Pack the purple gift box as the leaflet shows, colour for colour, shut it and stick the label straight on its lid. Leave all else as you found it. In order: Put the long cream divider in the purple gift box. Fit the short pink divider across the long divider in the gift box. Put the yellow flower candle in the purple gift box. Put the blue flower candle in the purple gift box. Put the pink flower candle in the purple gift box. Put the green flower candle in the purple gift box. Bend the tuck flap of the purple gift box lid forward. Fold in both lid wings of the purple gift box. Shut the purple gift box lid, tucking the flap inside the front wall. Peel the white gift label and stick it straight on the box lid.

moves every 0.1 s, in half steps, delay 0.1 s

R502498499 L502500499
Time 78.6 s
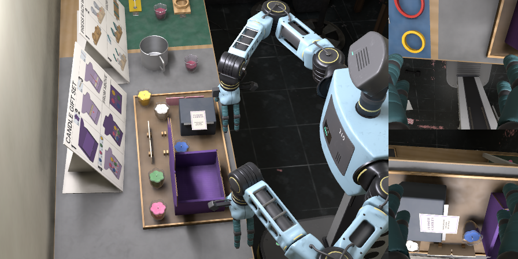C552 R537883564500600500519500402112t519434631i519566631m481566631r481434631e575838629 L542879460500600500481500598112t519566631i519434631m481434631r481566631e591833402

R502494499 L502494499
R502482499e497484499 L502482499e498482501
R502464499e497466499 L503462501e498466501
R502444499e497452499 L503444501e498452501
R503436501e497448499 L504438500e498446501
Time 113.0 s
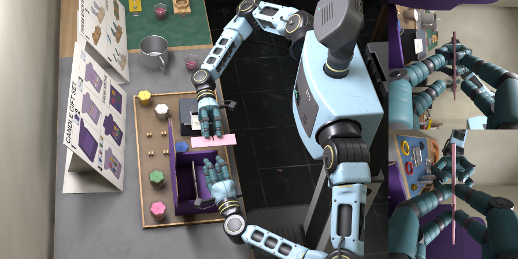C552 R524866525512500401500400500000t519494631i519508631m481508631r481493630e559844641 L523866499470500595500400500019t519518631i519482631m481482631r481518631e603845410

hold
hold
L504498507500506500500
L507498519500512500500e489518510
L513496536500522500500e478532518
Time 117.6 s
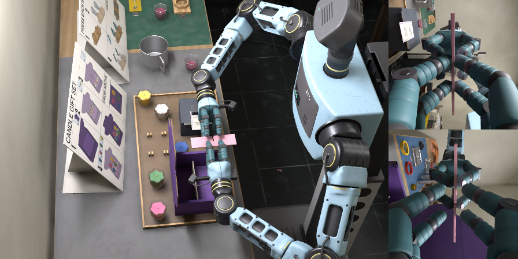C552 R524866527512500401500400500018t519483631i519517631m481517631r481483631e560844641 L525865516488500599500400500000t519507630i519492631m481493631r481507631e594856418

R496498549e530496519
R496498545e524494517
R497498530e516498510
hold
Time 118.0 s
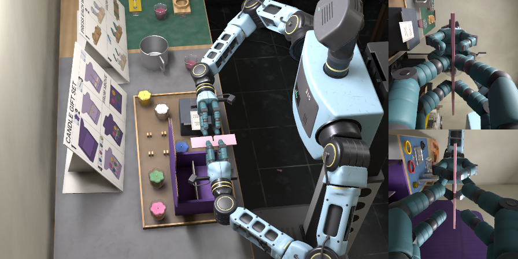C552 R523866534512500401500400500018t519483631i519517631m481517631r481483631e564843644 L525865516488500599500400500000t519507630i519492631m481493631r481507631e594856418

R501500506
hold
hold
hold
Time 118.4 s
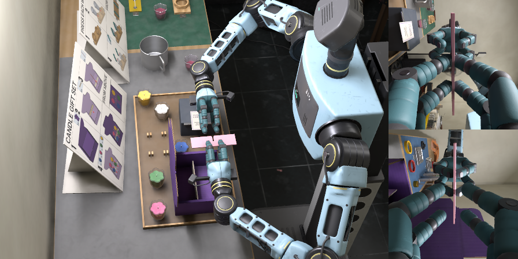C552 R523866536512500401500400500018t519483631i519517631m481517631r481483631e565843644 L525865516488500599500400500000t519507630i519492631m481493631r481507631e594856418

R502500513 L505498497499506507500
R498500523504500500500t500494500i500506500m500506500r500494500e513498507 L507498496498514514500
R488500535516500501500t500484500i500516500m500516500r500484500e513486513 L512496492496528529500
R478502540531500504500e505472515 L515492490494542541500
R467502541550500506500e492454515 L517492485492552551500
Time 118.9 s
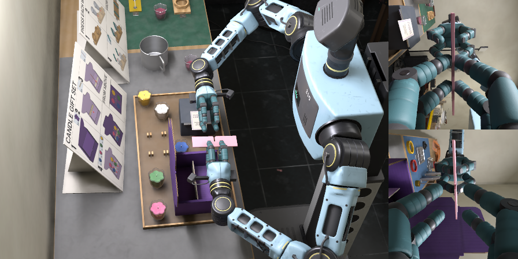C552 R522866539512505401500400495035t519474631i519525632m481525631r481475631e567841646 L526865515497500600510400501000t519507630i519492631m481493631r481507631e591856419

R461502538565500510500e479444513 L517492485493558557500
R461500538574500510500 L517494485492560560500
R463500538580500512500 L518492487492562560500
R471496541581500511500 L516492487492562560500
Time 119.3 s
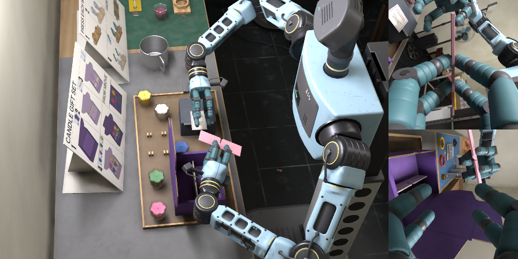C552 R516868546512539409505408461050t519467631i519533631m481533631r481467631e563832648 L529864513527508596540409497000t519507630i519492631m481493631r481507631e580856424

R476496546581502511500 L515494490492562560500
R479496547582502513500 L513496494492562560500
R479498548582502513500 L511496495492560560500
R482500545582502513500 L511496495492560560500
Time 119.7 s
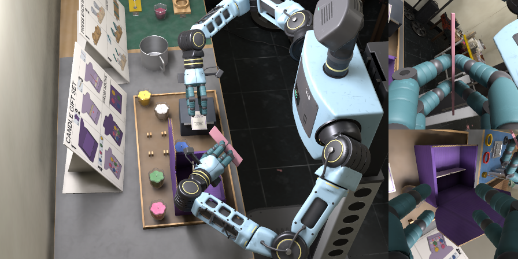C552 R511868554509576436510435425050t519467631i519533631m481533631r481467631e557828646 L532864511553526581565427481000t519507630i519493631m481493631r481507631e569854429

R482500545581502511500 L509496496490560561500
R483502542580502512500e430482450 L509498496490560561500e441464530
R485502541574500510500e433478446 L508498498490562561500e444450521
R487502533560500508500 L502500499492560560500e445436514
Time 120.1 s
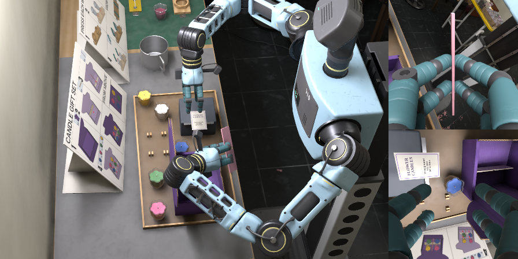C552 R508869562503597475512475404050t519467631i519533631m481533631r481467631e546825639 L534864510563550559577450460000t519507630i519493631m481493631r481507631e559848434

R494500523545500504500 L496500502492560560500e446420509
R497500513526500503500 L487504502492560560500e451424513
L482504504492560560500e453426521
L472508507492560560500e459434525
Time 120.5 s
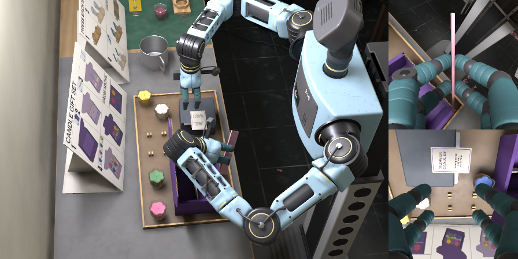C552 R506869566500600499512499401050t519467631i519533631m481533631r481467631e542824634 L532865510559573535572473435000t519507630i519493631m481493631r481507631e551836436

L466508508492560560500e465446529
L460512509492560560500e470458530
L454516507492560560500
L448530508492560560500
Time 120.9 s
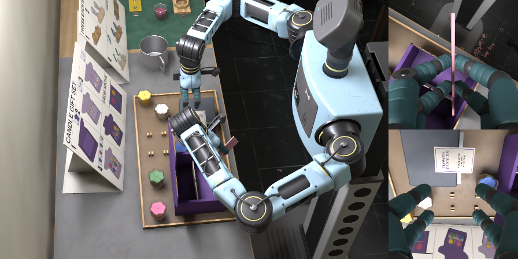C552 R506869567500600500512500401050t519467631i519533631m481533631r481467631e541824634 L526867511539591514551491415000t519507630i519493631m481493631r481507631e546829440

L444548508492560560500
L446570504492554555500
L453582504495546547500
L467578501498530532500
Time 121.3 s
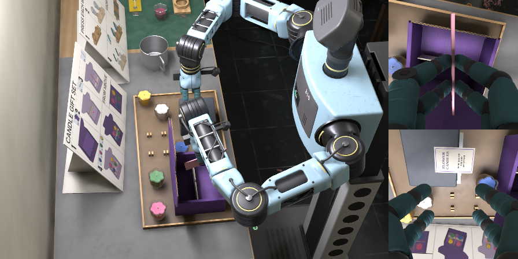C552 R506869567500600500513500401050t519467631i519533631m481533631r481467631e541824634 L516876512510599501522499403000t519507630i519493631m481493631r481507631e545829443

L485562501
L497538499
hold
hold
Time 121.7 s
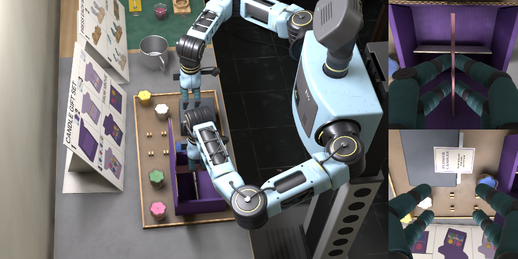C552 R506869567500600500513500401050t519467631i519533631m481533631r481467631e541824634 L513886512500600500512500401000t519507630i519493631m481493631r481507631e546831443

hold
hold
L499510498
L499522498
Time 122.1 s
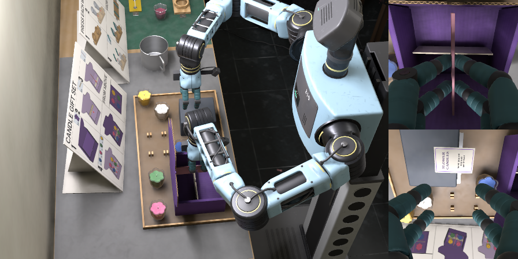C552 R506869567500600500513500401050t519467631i519533631m481533631r481467631e541824634 L513886512500600500513500401000t519507630i519493631m481493631r481507631e546832443

L499536498
L499546498
L502546499
L502540499
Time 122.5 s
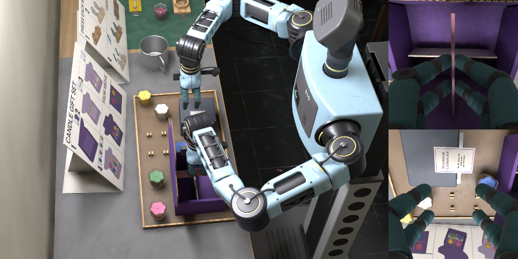C552 R506869567500600500513500401050t519467631i519533631m481533631r481467631e541824634 L512893512500600500513500401000t519507630i519493631m481493631r481507631e546835443

L502534499498502501500
L502530499e500506504
L502526499e500504504
L502522499
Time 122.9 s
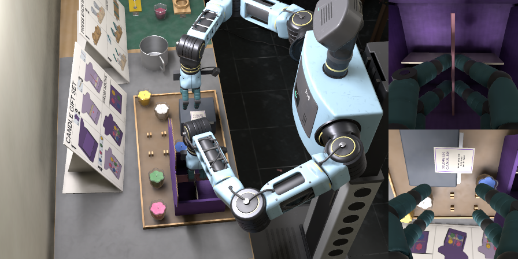C552 R506869567500600500513500401050t519467631i519533631m481533631r481467631e541824634 L512898512500600499512499401000t519507630i519493631m481493631r481507631e547836444

L504516498t500493497
hold
hold
hold
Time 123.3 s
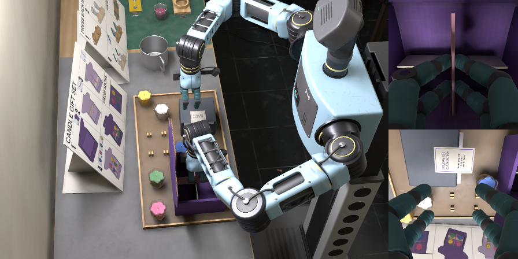C552 R506869567500600500513500401050t519467631i519533631m481533631r481467631e541824634 L512901512500600500512500401000t519507631i519493631m481493631r481507631e547837444

hold
L502500499
L502502499
L502504499
L502506499
L502508499
L502508499
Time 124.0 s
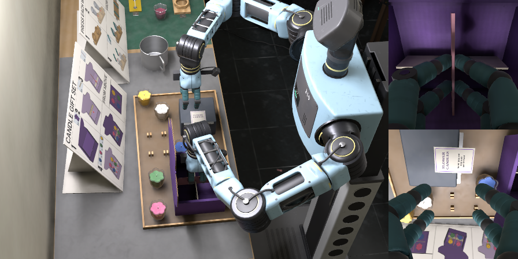C552 R506869567500600500513500401050t519467631i519533631m481533631r481467631e541824634 L512901512500600499512499401000t519507631i519493631m481493631r481507631e547837444

L502508499
L502508499
L502510499
L502510499
